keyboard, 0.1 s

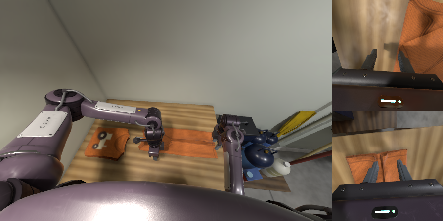R 299 653 250, -1 99 -14, -8 -14 -99, 43. L -57 647 193, -2 99 -14, 8 14 99, 50. Base. Head 5 52. Camera 1154, 0 79 61, 100 0 0

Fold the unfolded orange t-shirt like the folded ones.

B 0 0 0.2
